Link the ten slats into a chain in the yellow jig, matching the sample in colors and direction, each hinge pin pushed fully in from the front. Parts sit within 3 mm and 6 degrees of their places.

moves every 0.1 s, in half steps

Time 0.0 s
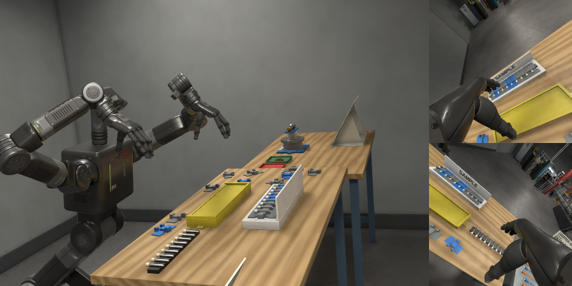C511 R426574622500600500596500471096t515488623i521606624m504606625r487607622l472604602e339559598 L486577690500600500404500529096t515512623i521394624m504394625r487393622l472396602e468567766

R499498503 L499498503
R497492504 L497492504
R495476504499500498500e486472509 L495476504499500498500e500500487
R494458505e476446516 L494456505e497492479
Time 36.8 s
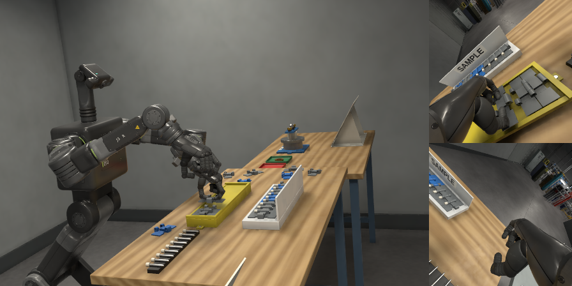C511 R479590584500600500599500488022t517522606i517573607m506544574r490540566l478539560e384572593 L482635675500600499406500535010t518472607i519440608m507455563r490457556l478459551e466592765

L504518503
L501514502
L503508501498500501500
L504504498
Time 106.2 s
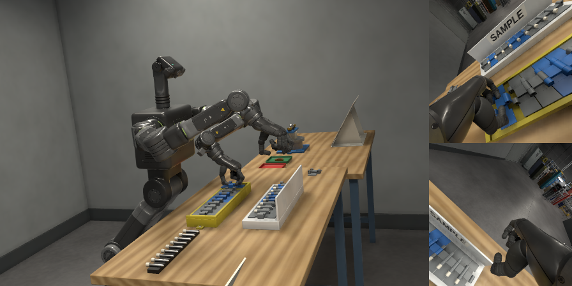C511 R540590635500600500598500482022t517522606i517573607m506544574r490540566l478539560e445572649 L502639729502600497406503533008t518470606i519438608m506455562r490458556l478458551e530571794

L506504499e501524502
L504502498e501524502
L501504497e500526500
L498504492e498528496
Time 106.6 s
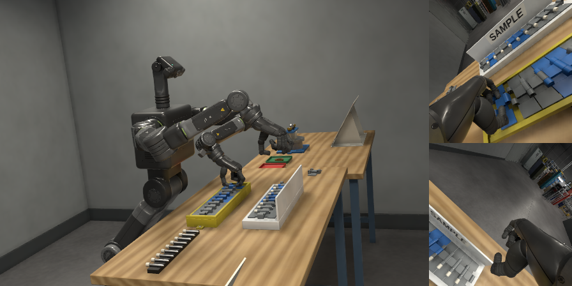C511 R539590635500600500598500482022t517522606i517573607m506544574r490540566l478539560e445572649 L503640728502600497406503533009t518470607i519438608m506455562r490458556l478458551e531576795

L497502488501500502500e497526495
L496500487503502505500e498522496
L497498488501502506500t501495498i501507497e496522495
L497498490500502504500t500498499i500502499e497522499
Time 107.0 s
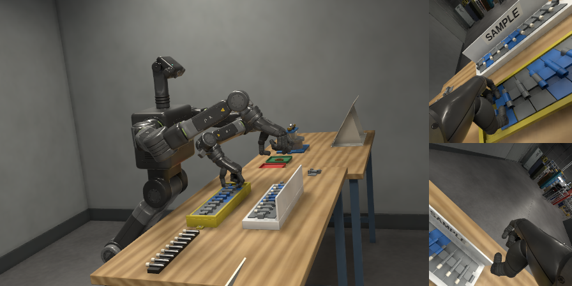C511 R540590635500600500598500482022t517522606i517573607m506544574r490540566l478539560e445572649 L502640726499600499406500534009t518470607i519438608m506455562r490458556l478458551e530580794

L498500496501502502500t500501500i500499500e497522499
L499500498500502500500t500501500i500498500e498522501
L502500499t500502500i500498500e499520503
Lt500503500i500497500e498516501
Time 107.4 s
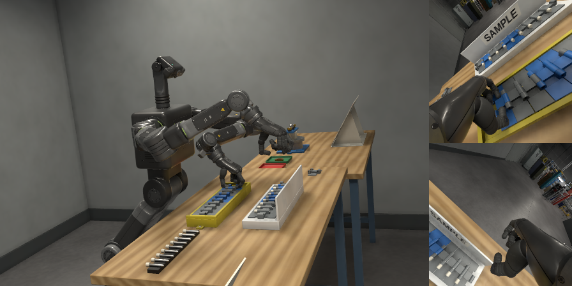C511 R540590635500600500598500482022t517522606i517573607m506544574r490540566l478539560e445572649 L502640725499600499406499535012t517472607i518436608m506455562r490458556l478458551e530585795

Lt499505500i499493500m500501502r500501501l500501501
Lt500505500m500501506r500503503l500502504
L499498503t499504499i498495500m500502507r500501506l500501503
Lm500501507r500501505l501502503
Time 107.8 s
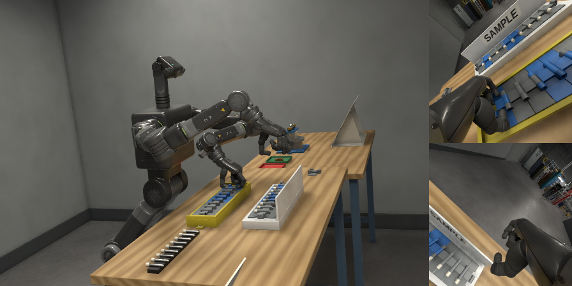C511 R540590635500600500598500482022t517522606i517573607m506544574r490540566l478539560e445572649 L502640725499600499406499535019t517478606i517430607m506457569r490460561l478460555e530586795

L499484503i499497500m500500506l501502503
L499458503t500499500r500500502
L516436515500492500500t500501500i499497500r500500502l500500502e509460509
L547426533500480500500i500499500r500500502e518426529
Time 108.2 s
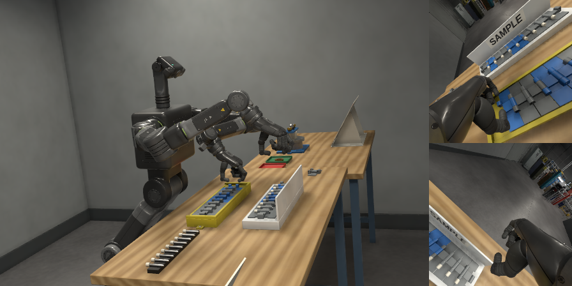C511 R540590635500600500598500482022t517522606i517573607m506544574r490540566l478539560e445572649 L504632726499600499405499532022t516478606i516427608m506457574r490460564l479462558e531582795

L579440553500466500500r500500502l500500501e526412554
L602468569500456500500r500500502l500500501e523438567
L614490576500450500500e522466574
L617500577502450499500l501499501e517466574
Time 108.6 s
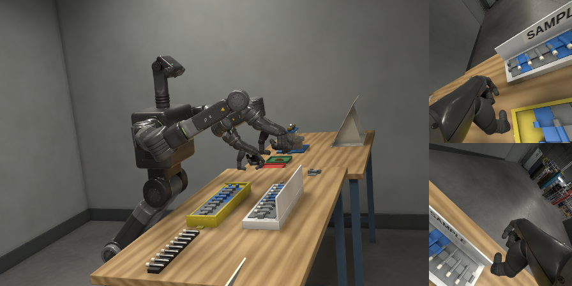C511 R540590635500600500598500482022t517522606i517573607m506544574r490540566l478539560e445572649 L522626737499600498400499506022t516479606i517427608m506457574r490460566l478462559e536569809

L617500577502448499500e513478565
L617496577502448499500e510486564
L615500578502450499500
L618496579502450499500
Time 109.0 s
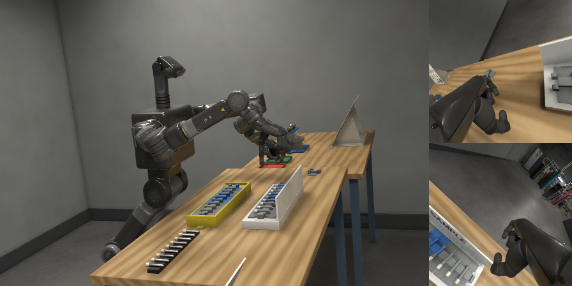C511 R540590635500600500598500482022t517522606i517573607m506544574r490540566l478539560e445572649 L549626754500600499406499466022t516479606i517427608m506457574r490460566l479461559e538566822

L616500580500448500500
L618498579500448500500
L617498577502450499500e501506521
L617498577502450499500e501504511
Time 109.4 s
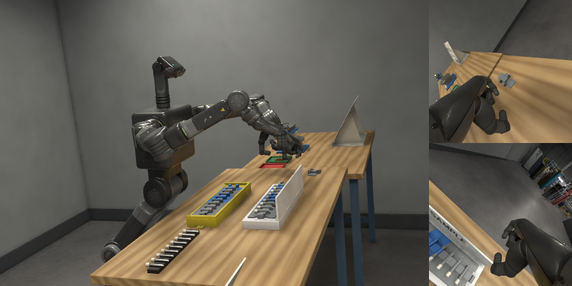C511 R540590635500600500598500482022t517522606i517573607m506544574r490540566l478539560e445572649 L573627770499600500424499435022t516479606i517427608m506457574r490460566l479461559e539568831

L613504575501450497500e501508497
L611516575501450497500e501514484
L589536562502460499500e501530475
L557556540499476498500e501536479
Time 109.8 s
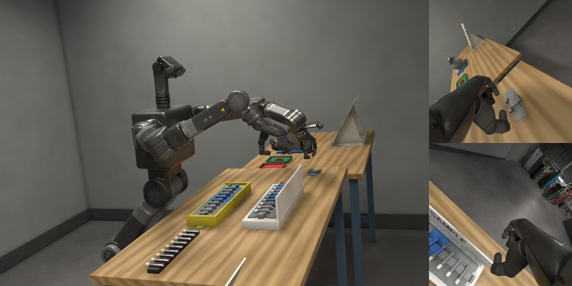C511 R540590635500600500598500482022t517522606i517573607m506544574r490540566l478539560e445572649 L594632783499600500448499415022t516479606i517427608m506457574r490460566l479461559e539571829

L523554516499490498500
L507534505
L499514503
L498504501
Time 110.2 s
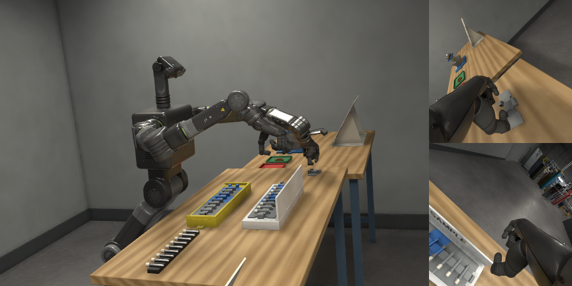C511 R540590635500600500598500482022t517522606i517573607m506544574r490540566l478539560e445572649 L596638784500600500450500413022t516479606i517427608m506457574r490460566l479461559e539575827

hold
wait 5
L498498501
hold
hold
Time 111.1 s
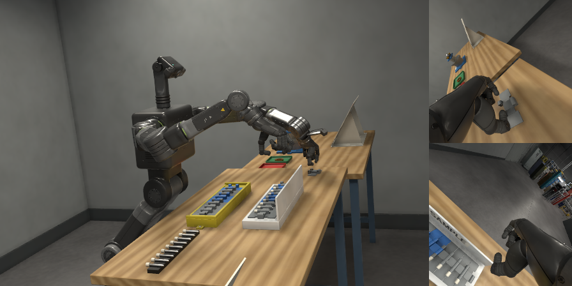C511 R540590635500600500598500482022t517522606i517573607m506544574r490540566l478539560e445572649 L596638784500600500450500413022t516479606i517427608m506457574r490460566l479461559e539576827

hold
L497518504
L497536504502500499500
L498546505
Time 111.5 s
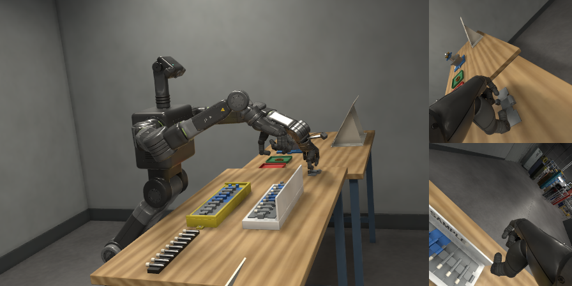C511 R540590635500600500598500482022t517522606i517573607m506544574r490540566l478539560e445572649 L596643784500600500450500413022t516479606i517427608m506457574r490460566l479461559e539578826

L499538503t500497500i500503500
L499526503t501495500i501505500
L499512503
Li501505500
